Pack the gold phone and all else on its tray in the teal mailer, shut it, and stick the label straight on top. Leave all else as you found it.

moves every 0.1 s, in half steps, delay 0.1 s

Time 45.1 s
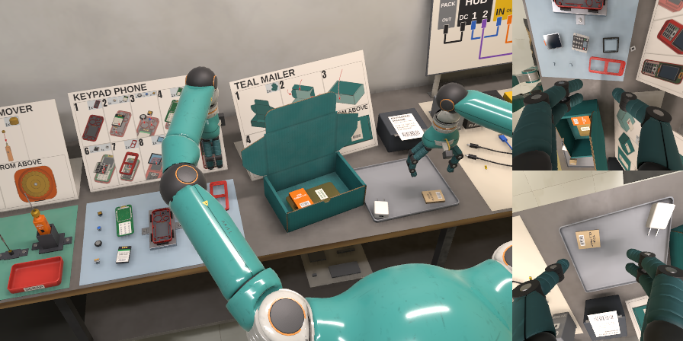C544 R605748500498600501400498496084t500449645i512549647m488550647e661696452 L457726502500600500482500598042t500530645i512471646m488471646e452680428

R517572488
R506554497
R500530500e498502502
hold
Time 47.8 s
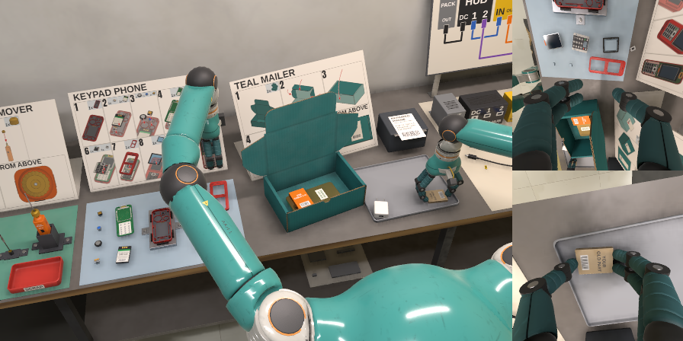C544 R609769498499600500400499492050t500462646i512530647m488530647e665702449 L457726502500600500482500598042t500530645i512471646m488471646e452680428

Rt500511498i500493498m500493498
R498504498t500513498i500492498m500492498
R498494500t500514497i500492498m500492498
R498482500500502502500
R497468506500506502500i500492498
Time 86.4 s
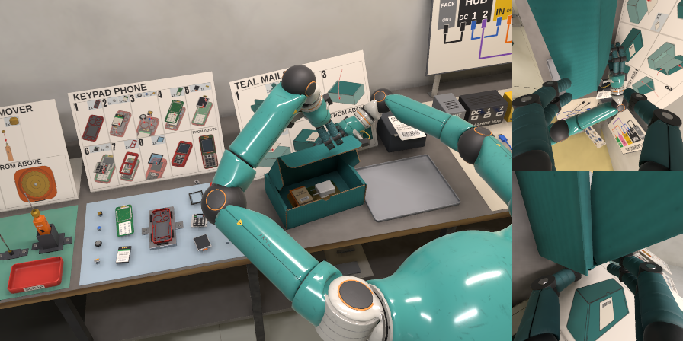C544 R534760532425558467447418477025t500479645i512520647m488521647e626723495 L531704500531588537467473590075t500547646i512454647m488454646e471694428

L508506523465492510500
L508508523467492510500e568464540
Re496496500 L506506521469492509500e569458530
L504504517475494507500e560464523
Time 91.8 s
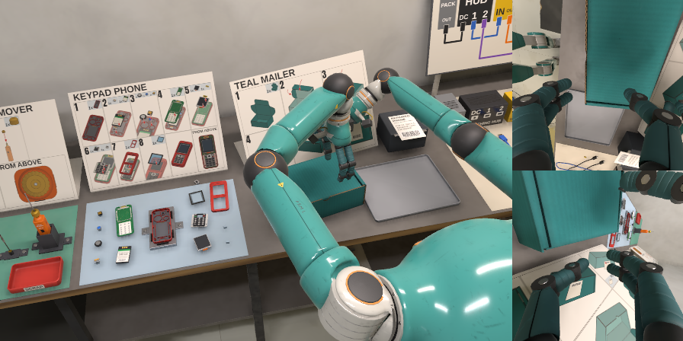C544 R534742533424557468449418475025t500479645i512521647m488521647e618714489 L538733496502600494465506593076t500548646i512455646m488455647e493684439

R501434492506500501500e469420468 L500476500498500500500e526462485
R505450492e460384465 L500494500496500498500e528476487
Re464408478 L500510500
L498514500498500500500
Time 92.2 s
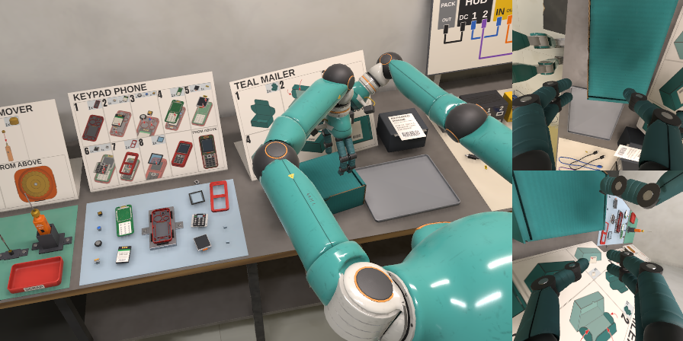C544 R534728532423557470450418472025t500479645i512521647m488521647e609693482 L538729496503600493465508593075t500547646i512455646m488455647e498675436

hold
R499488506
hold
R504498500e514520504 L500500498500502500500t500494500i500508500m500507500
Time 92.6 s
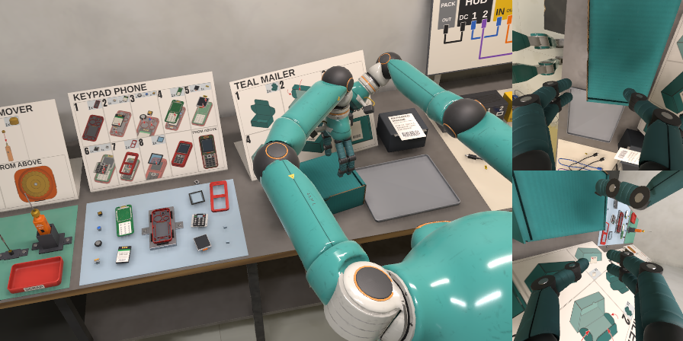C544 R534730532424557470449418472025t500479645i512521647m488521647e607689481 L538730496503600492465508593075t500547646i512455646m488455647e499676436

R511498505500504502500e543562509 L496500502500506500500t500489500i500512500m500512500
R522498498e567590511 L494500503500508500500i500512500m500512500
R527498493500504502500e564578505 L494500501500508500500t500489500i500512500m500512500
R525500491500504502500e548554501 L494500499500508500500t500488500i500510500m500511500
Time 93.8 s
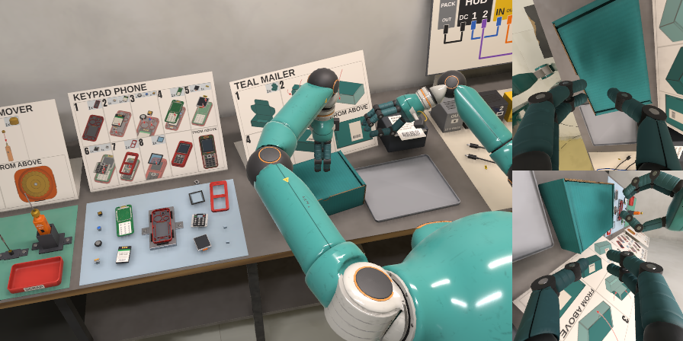C544 R568732525414551491451414486025t500479645i512521647m488521647e652731474 L527732498500600494508506600030t500524645i512476646m488477647e495677435

R557508480499512506500 L465506506502538498500
R529504491 L467506506502538498500
L467504506504538498500
R500500500 L467504506504538500500
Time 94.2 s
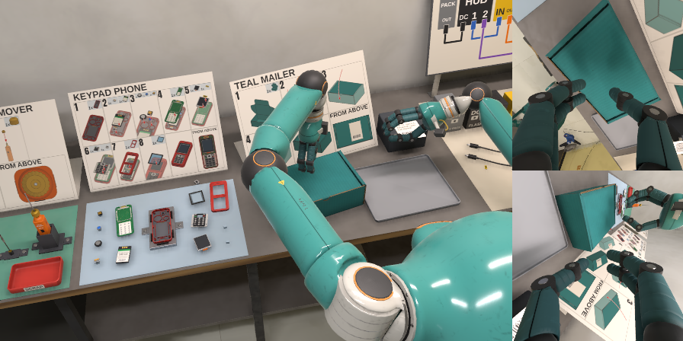C544 R578733521412548498453413490025t500479645i512521647m488521647e665738466 L520733500499600496536504593033t500526646i512475647m488475646e492678433

L467504504502540500500
L469504505502538500500
L469504507502538498500
L467506506502538498500
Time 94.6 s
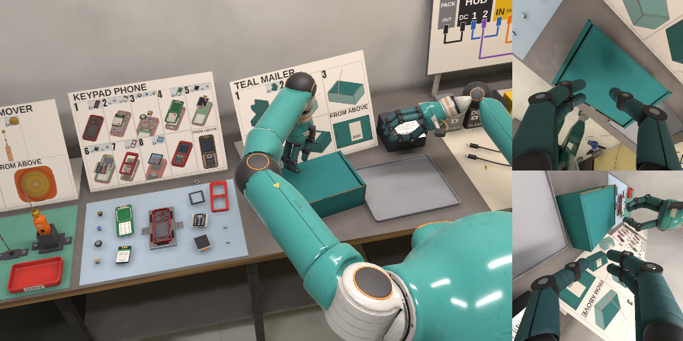C544 R578733521412548497453413490025t500479645i512521647m488521647e665738466 L513734501499600498561502579033t500526646i512475647m488475646e489678432

L467506506502538500500
L467504506504538500500
L467504506504538500500
L469504505502538498500
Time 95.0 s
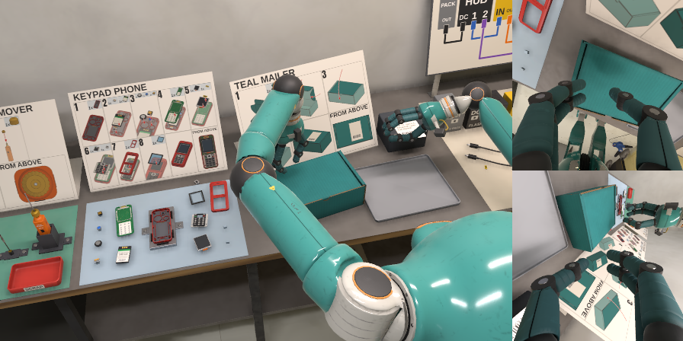C544 R578733521412548497453413490025t500479645i512521647m488521647e665738466 L506735502499600501581500558034t500526646i512475647m488475646e487679430

L471504505502536498500
L475504505502530500500
L481502504502522500500
L490500501500512500500
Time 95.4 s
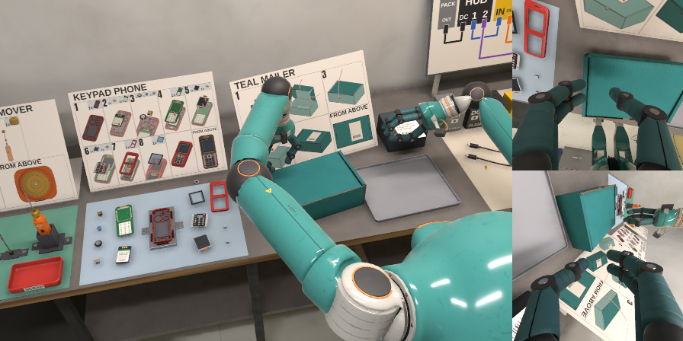C544 R578733521412548497453413490025t500479645i512521647m488521647e665738466 L500736504499600502593500536034t500526646i512475647m488475646e485680429

hold
hold
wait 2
R508504503500508502500
R516508504498514504500
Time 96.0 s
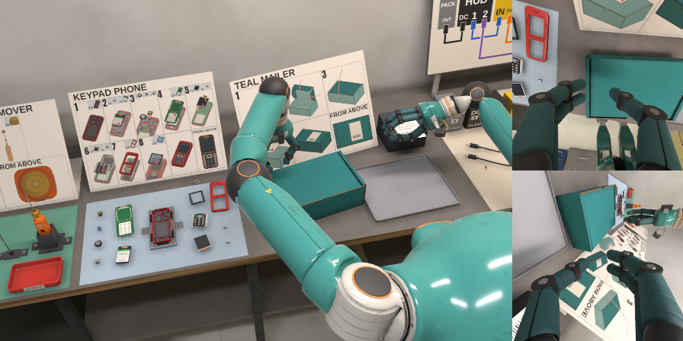C544 R578733521412548497453413490025t500479645i512521647m488521647e665738466 L499736503500600502594500533034t500526646i512475647m488475646e485680429

R526512503497522508500
R530514505499528510500
R534518506499532510500
R536518506499532512500
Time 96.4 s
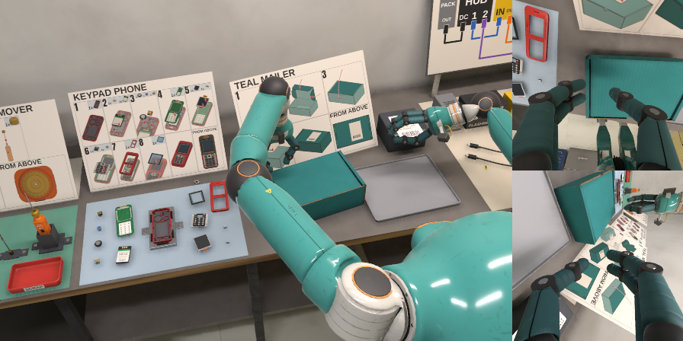C544 R583735523411544510456410498025t500479645i512521647m488521647e669743459 L499736504500600502594500533034t500526646i512475647m488475646e485680429

R536518506499532512500
R536518506497534512500
R536518506497534512500
R533518508499532512500
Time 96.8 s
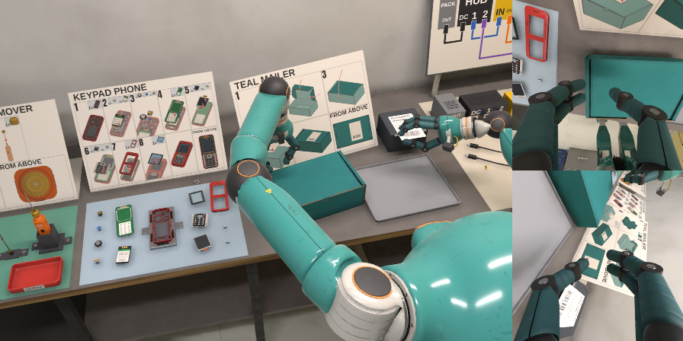C544 R591739525413536532465407510025t500479645i512521647m488521647e674750447 L499736504500600502594500533034t500526646i512475647m488475646e485680429

R533518508499532512500
R534518506499534510500
R536518506499534510500
R533518508497534512500
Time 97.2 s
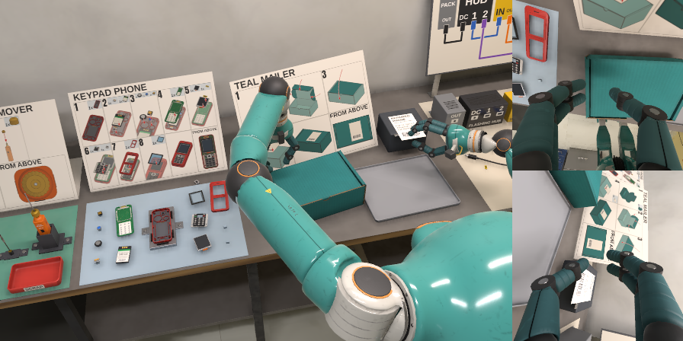C544 R598743527421530553476405518025t500479645i512521647m488521647e675757435 L499736504500600502594500533034t500526646i512475647m488475646e485680429

R529520509497534512500
R527520511499532510500
R520524518499528508500
R513530528499522508500
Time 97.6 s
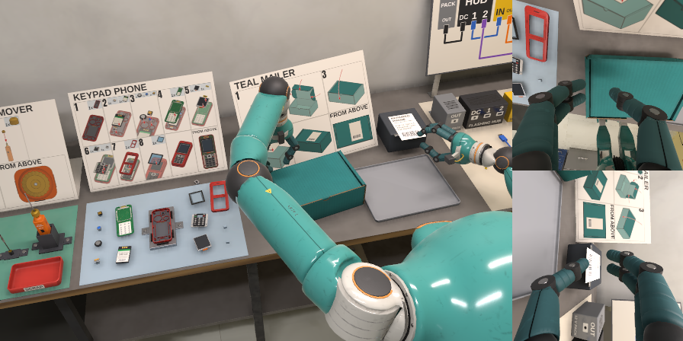C544 R605747529434525571489403524025t500479645i512521647m488521647e669763425 L499736503500600502594500533034t500526646i512475647m488475646e485680429

R502528532500512504500
R497524532
R496514522
hold
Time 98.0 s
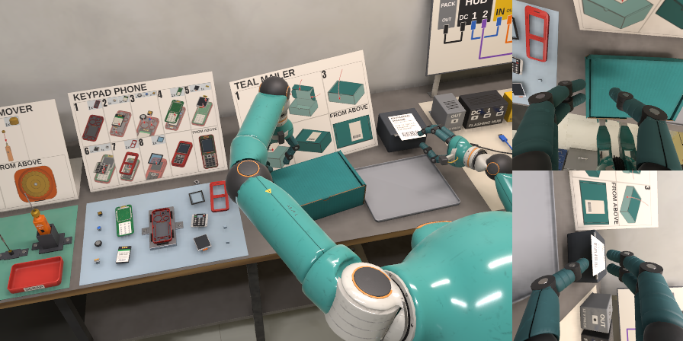C544 R607753535440523577495403525025t500479645i512521647m488521647e663765424 L499736504500600502594500533034t500526646i512475647m488475646e485680429

L500500500
hold
R498502500t500503501i500496500m500496500
R492510501500500502500t500505498i500494498m500494498
R483516504500500504500t500502500i500497499m500497499
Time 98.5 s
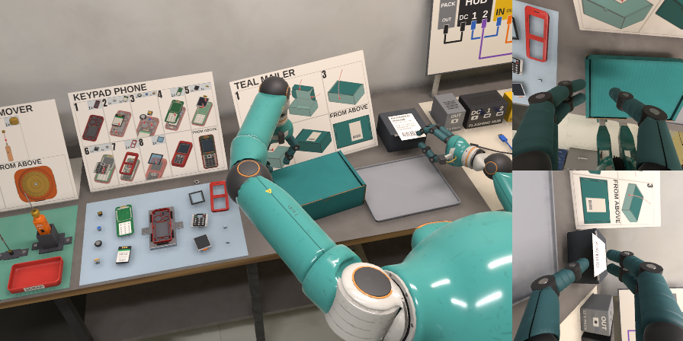C544 R606753536440523577494403525024t500479645i512520647m488520647e663765425 L499736504500600502594500533034t500526646i512475647m488475646e485680429

R482514514t500507498i500494498m500494498
R487506523t500513495i500490497m500489497
R489502527t500501500i500499500m500499500
R489502525t500494503i500504502m500504502
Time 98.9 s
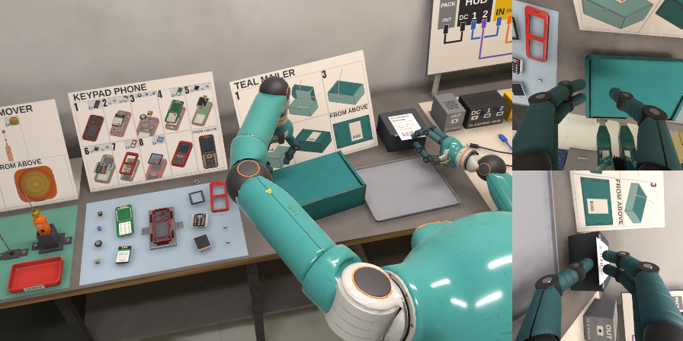C544 R603756539440522577496403525008t500488643i512513645m488513645e661765427 L499736504500600502594500533034t500526646i512475647m488475646e485680429

R494502515
hold
R500500500t500499500
hold
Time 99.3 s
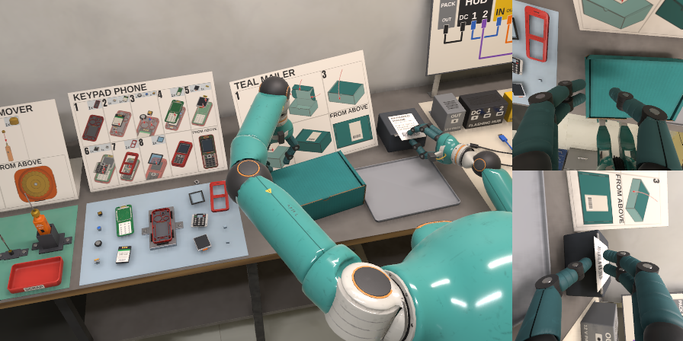C544 R602756543440523577496403525017t500482646i512516647m488516647e660764430 L499736504500600502594500533034t500526646i512475647m488475646e485680429

Rt500505500i500496500m500495500
Rt500505500i500495500
Rt500505500i500495500m500494500
Rt500506500i500495500m500494500
Rt500505500i500495500m500494500
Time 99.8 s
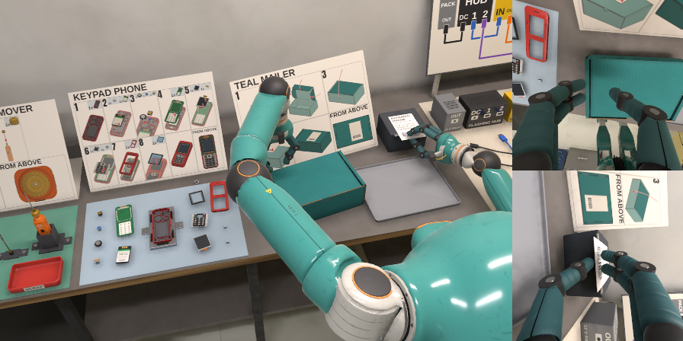C544 R601756543440523577496403525008t500487646i512512647m488512647e660764430 L499736504500600502594500533034t500526646i512475647m488475646e485680429

Rt500505500i500495500m500494500
R500498500t500505500i500494500m500499500
R500494498t500503498i500498499m500496498
R500488496
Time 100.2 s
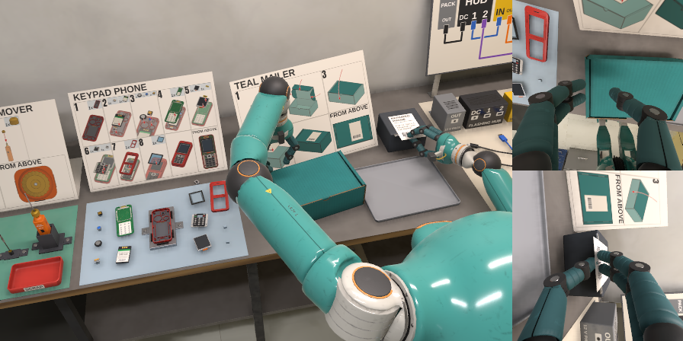C544 R602756543440522577496403525000t500492646i512507647m488508648e660764430 L499736504500600502594500533034t500526646i512475647m488475646e485680429

R501484494t500505498i500497499m500493498
R501482492i500496499
R503476488m500495499e492502497
R504470486
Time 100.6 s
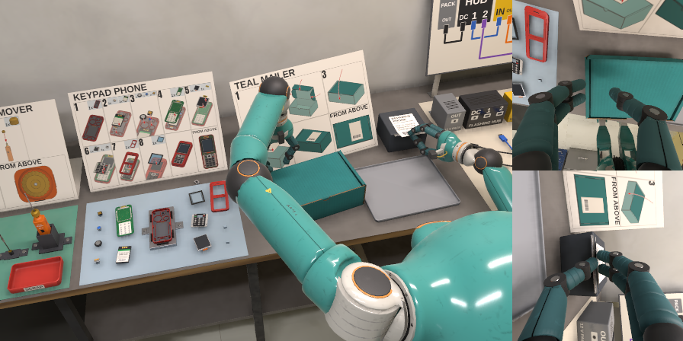C544 R601753542440522577496403525000t500492646i512507647m488506647e659764430 L499736504500600502594500533034t500526646i512475647m488475646e485680429

R502464486i500496498
R502460484
R501450476
R491442469
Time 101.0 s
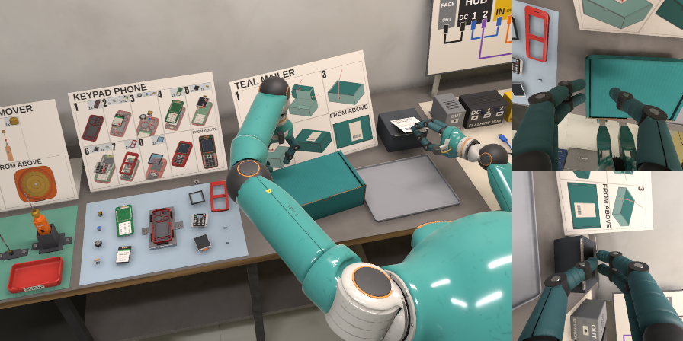C544 R602745538440523577496403525000t500492646i512506647m488506648e659764430 L499736504500600502594500533034t500526646i512475647m488475646e485680429

R458454461500496500500
R424472458502492500500
R408488456502492500500
R406496458502494500500e435512483
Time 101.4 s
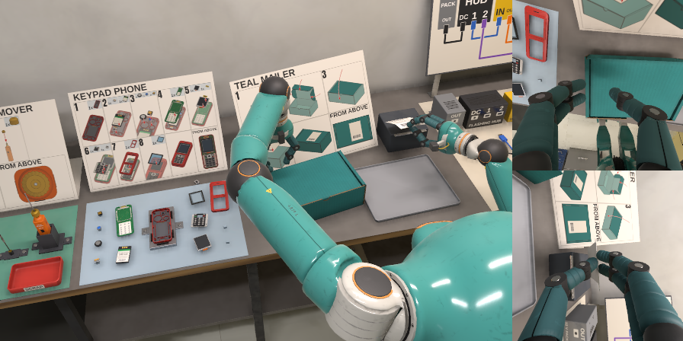C544 R594736530438522575495403525000t500492646i512506647m488507648e654765430 L499736504500600502594500533034t500526646i512475647m488475646e485680429

R404500459502492500500e432510480
R402500459502492502500
R402500459502492500500
R404500459502492500500
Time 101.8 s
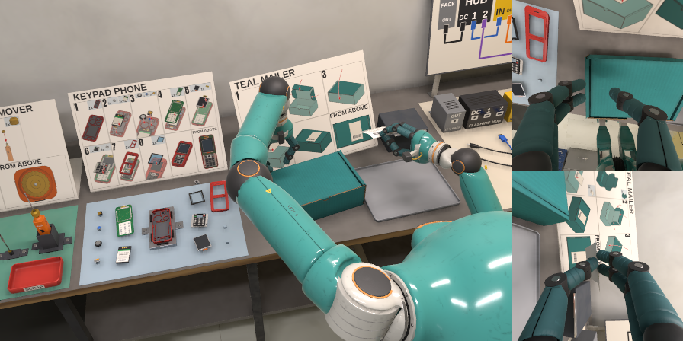C544 R572735521434521572495403523000t500492646i512506647m488506648e639767426 L499736504500600502594500533034t500526646i512475647m488475646e485680429

R404498459502492500500
R404500459502492502500
R404502455502492502500
R409506452502494500500
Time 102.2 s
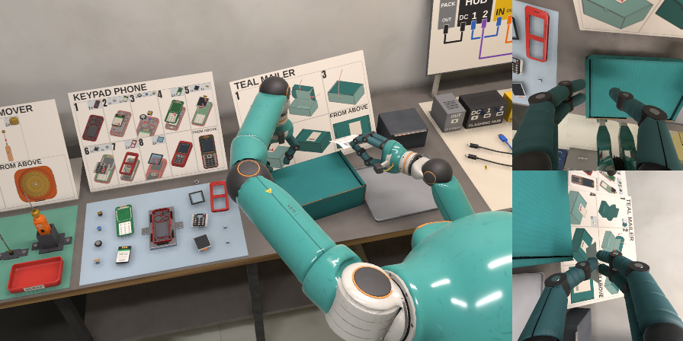C544 R551735512430519568494402521000t500492646i512506647m488506648e627767422 L499736504500600502594500533034t500526646i512475647m488475646e485680429

R415506446e462494476
R421508445e483498490
R439510455e494498499
R457508467e498498502
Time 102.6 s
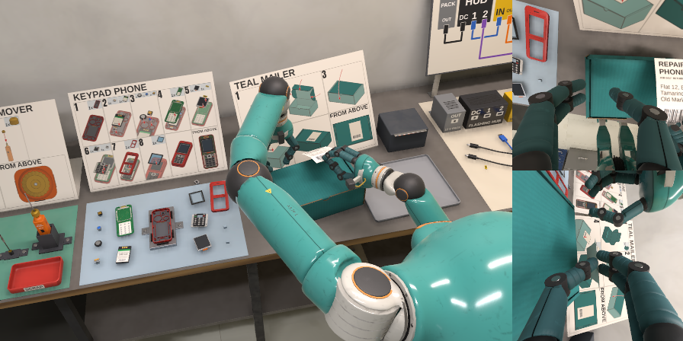C544 R532736500428518567493402520000t500492646i512506647m488506648e619766417 L499736504500600502594500533034t500526646i512475647m488475646e485680429

R478504481500498500500
hold
hold
hold
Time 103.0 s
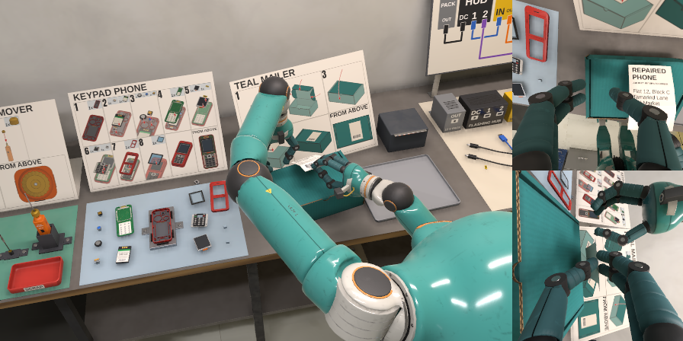C544 R526737496428518567493402520000t500492646i512506647m488506648e618765417 L499736504500600502594500533034t500526646i512475647m488475646e485680429

R503512494496500500500 L517506508
R505524489494502499500e511506491 L536512516
R505524489490502497500e512504499 L560518525
R505520490487500495500e507500507 L569520530502498502500
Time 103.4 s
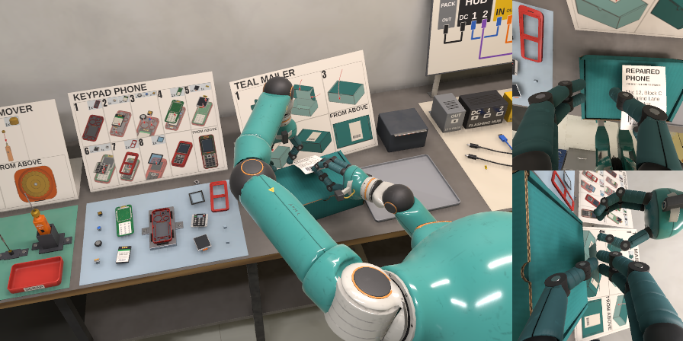C544 R527740495428520567493403522000t500492646i512506647m488506648e619766416 L503738505500600502594499533034t500526646i512475647m488475646e488681431

R503516490481500494500e495496508 L569522530
R503518490475500491500 L560528525
R501518490475500491500 L540528518
R503516492475500491500 L523526511
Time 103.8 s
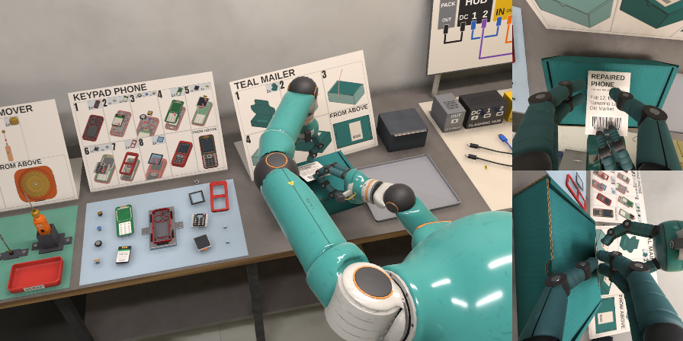C544 R528744492430533563489407535000t500492646i512506647m488506648e619765417 L517743511499600503594500534034t500526646i512475647m488475646e500684437

R501514494479500492500 L511526505
R500508498485500494500i500497499m500495498 L506526503
R500506500 L502522500
R500502500496500498500 L500516500
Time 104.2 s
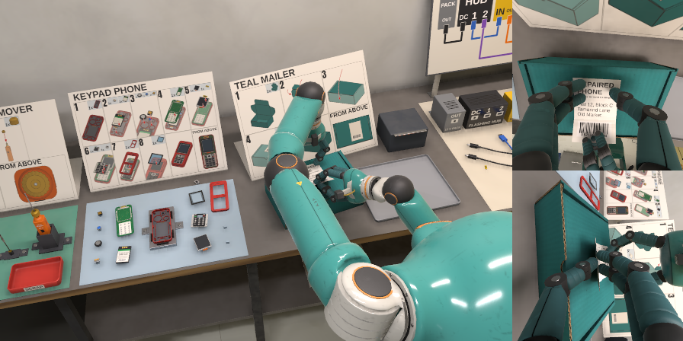C544 R528747491432546557484414549000t500492646i512506647m488506648e615764418 L520748513499600503594500534034t500526646i512475647m488475646e504687439

L498514500
R500500500500500500500 L498518500
Lt500501500m500500501
L498518500
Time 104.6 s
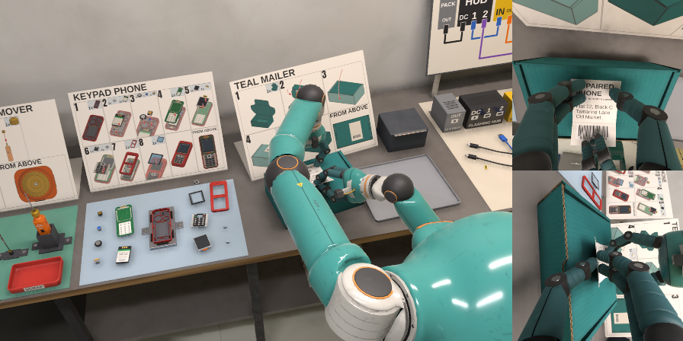C544 R528748491432547557483415550000t500492646i512506647m488507648e614763419 L521749513499600503594500534033t500525645i512475646m488475646e504687438

hold
Lt500501501
Rt500504498i500499499m500496498
Rt500501500i500499500m500499500 L500520500
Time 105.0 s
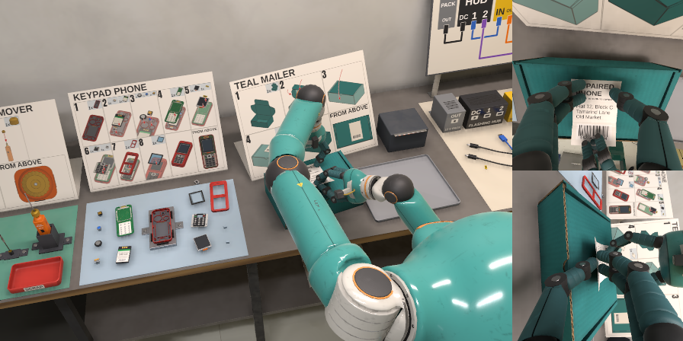C544 R528748491432547557483415550000t500492646i512506647m488507648e614764418 L521749513499600503594500534033t500526645i512475646m488475646e504687439

Rt500499500i500501500m500501500 L498522500t500502501
Rt500497500i500502500m500502500
Rt500496500i500504500m500503500
Rt500496500i500505500m500504500
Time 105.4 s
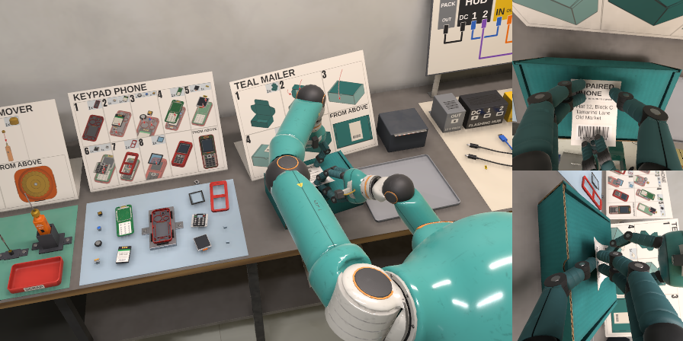C544 R528748490432547557483415550000t500491646i512507647m488508648e614764418 L521749513499600503594500534033t500526645i512475646m488475646e504687439

Rt500488499i500511500m500511499
Rt500488499
Rt500490498 Lt500502502
Rt500494499m500503500 Lm500499502
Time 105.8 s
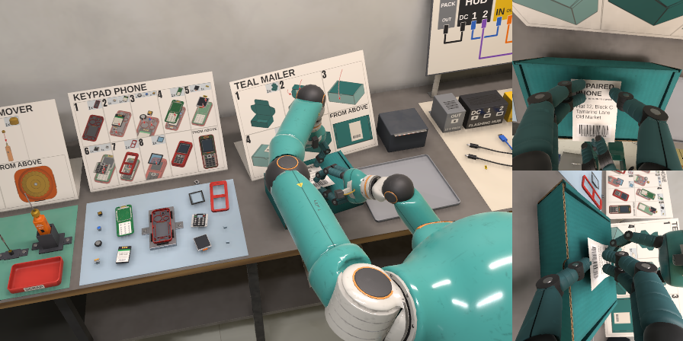C544 R528748491432547557483415550018t500481646i512516647m488516647e614764419 L521749513499600503594500534033t500526645i512475646m488475646e504687439

Rt500495499m500501500 Lt500503502
Rt500497500
hold
Rt500498500 Li500499501m500499501
Rt500499500
hold
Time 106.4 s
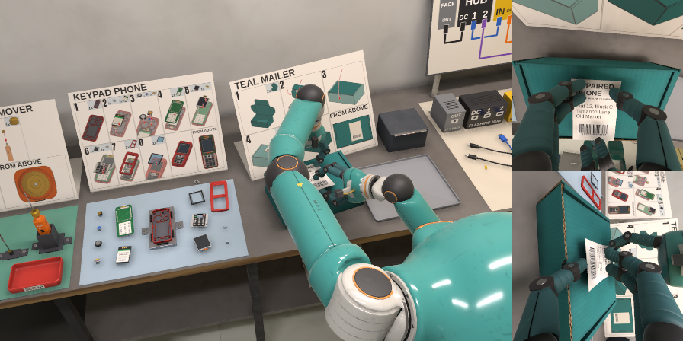C544 R528748491432547557483415550025t500477645i512519647m488519647e614763419 L521749513499600503594499534033t500525646i512475647m488475647e504687438

Rt500500501 Lt500504501
hold
Rt500501501
Rt500501500
Rt500501500
R498502504t500501500 Lm500498501
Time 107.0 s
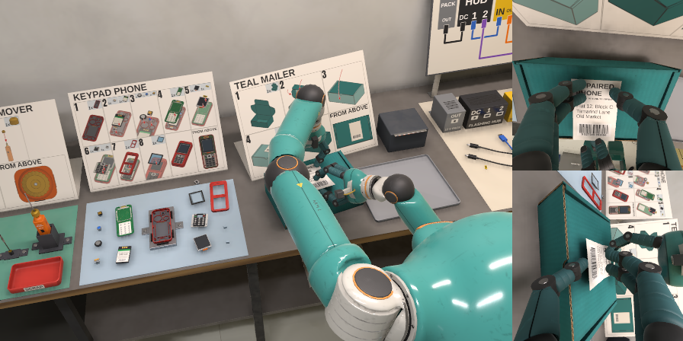C544 R528748490432547557483415550024t500478646i512519647m488519647e614764418 L521749513499600504594500534033t500526646i512476647m488476647e504687438

R497502506t500502500
Lt500504500i500498500
hold
hold
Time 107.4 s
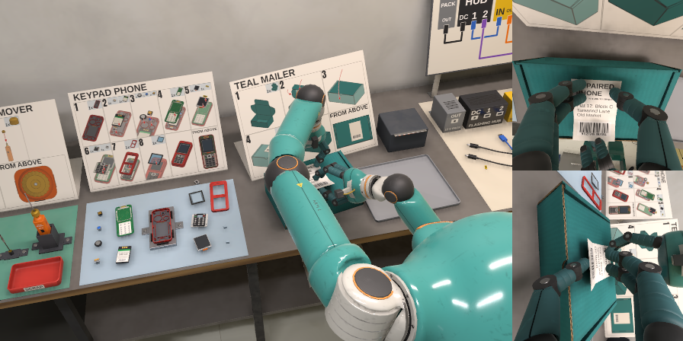C544 R528748491432547557483415550022t500480645i512519647m488519647e614763419 L521749513499600504594500534033t500526645i512476646m488476646e504687438

Lm500497501
R500500502
R500498498496500500500e505500511 Li500497501
R503496492e508500517 L500522500t500503501i500499501m500499501
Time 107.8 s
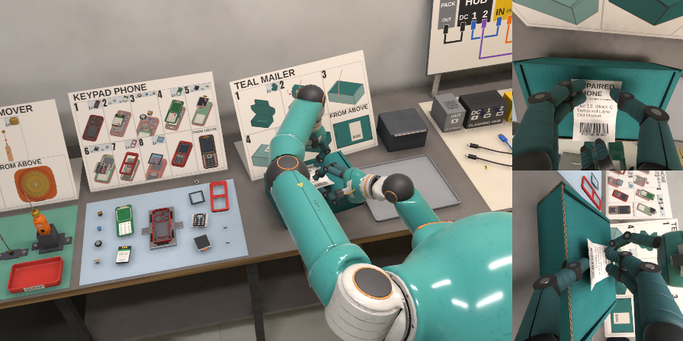C544 R528747491432547557483415550022t500480646i512519647m488519647e614763419 L521750513499600503594500534034t500526645i512476646m488476646e504687439

R504496486496500498500e509502513 Lt500496500i500503500m500503500
R506496479494498497500t500501499e506502505 Lt500491498i500507499m500508499
R507492473494498499500e503502494 Lt500488497i500510498m500510498
R508494481494500497500 Lm500509498
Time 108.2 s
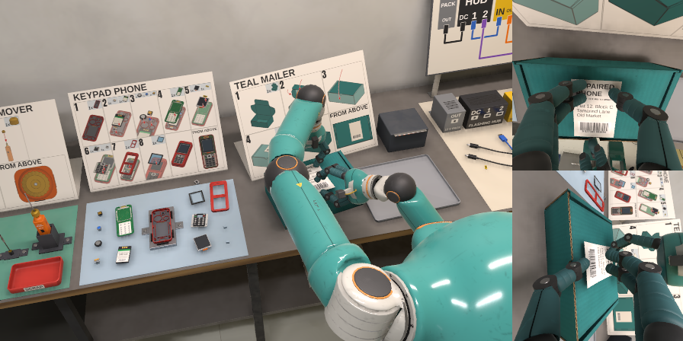C544 R530746487433550555482417553022t500480646i512519647m488519647e616764421 L520750513498600503594500534028t500522644i512478646m488477646e503687439

R506492483 Lt500497500i500503500m500504500
R505494489496500500500 Lt500503501i500498501m500499501
R502498496 Lt500506503i500496502m500497502
Lt500507503i500496502m500496502
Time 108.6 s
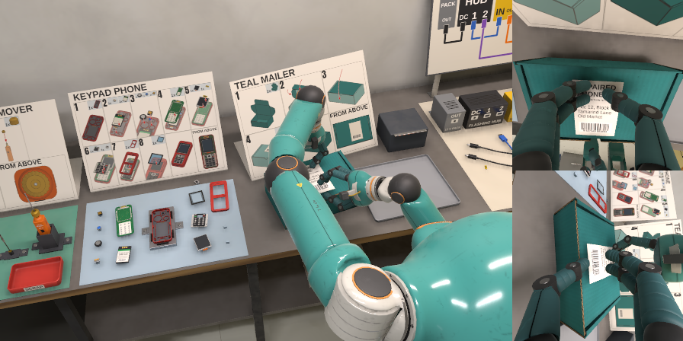C544 R531745484433552554482419555022t500480645i512519647m488519647e615764420 L520750513498600503594501534016t500515642i512482644m488482644e504688439

Lt500507503i500495502m500496502
Lt500508503m500496502
R508494503498496498500 Li500495502m500496502
R523482507498488498500 Lm500496502
R543470515496480498500 Lt500508502
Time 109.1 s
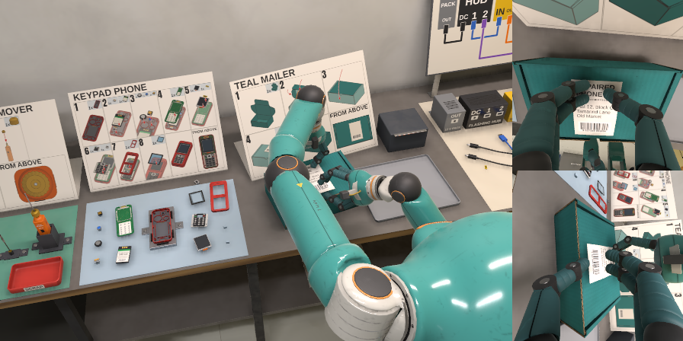C544 R531744484433552553481419556022t500480645i512519647m488519647e615764420 L520750513498600503594500534019t500517643i512481645m488480645e504688439

R560464523494472497500
R573464534496468498500 L500510500m500496502
R583472549496466498500 L500490500
R588478558496468498500 L500480496i500495501m500496501
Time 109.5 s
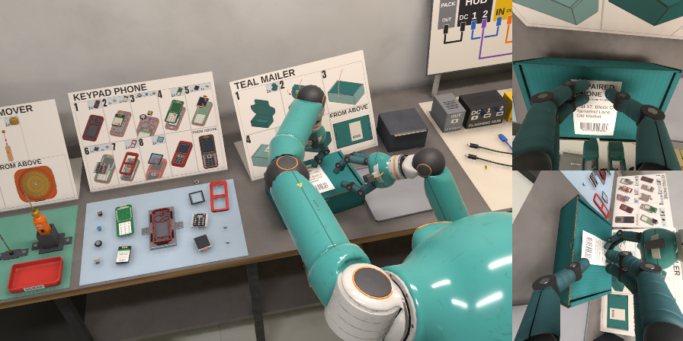C544 R544737488425555538469421553022t500480645i512519647m488519647e621762433 L521750513499600503594500534023t500520644i512480645m488480645e504687439

R590480560496468498500 L503476490t500503501m500497500
R591484554498472498500 L509490471i500498500m500498500
R593484552498478498500e576470557 L516502449
R591486548500482500500e593466550 L516514449
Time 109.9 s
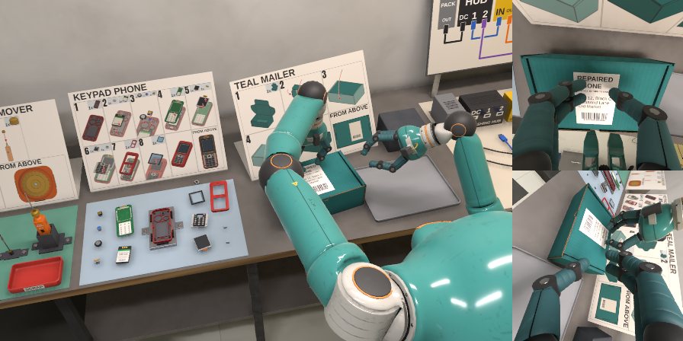C544 R563732500420557518456423546022t500480645i512519647m488519647e634757449 L522746510499600503594500534033t500525645i512476646m488476646e499685437

R590484544500486500500e592464540 L509520475
R578488537498488500500e573468530 L503522494
R559490529500490500500e560470523 L500522500
R536496518500494500500e545480513 L500518500
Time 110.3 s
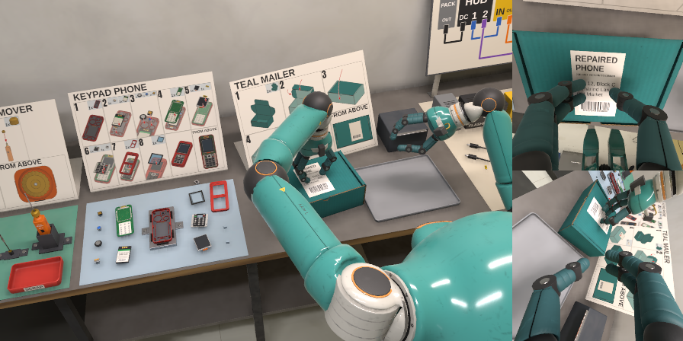C544 R582728510418557509451423541022t500480645i512519647m488519647e652749458 L524748504499600504594500534033t500526645i512475646m488475646e493686434

R515500508e522490504 L500512500
L500504500
L500490500t500501500
L500480496
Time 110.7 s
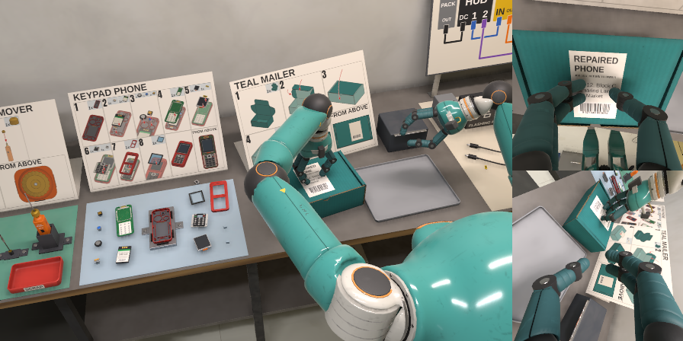C544 R587727512418557506450423540022t500480645i512519647m488519647e658746460 L524749504499600503594500534033t500525645i512475646m488475646e493687434

L503480488
L509492471
R500502500 L518502450
L517512452
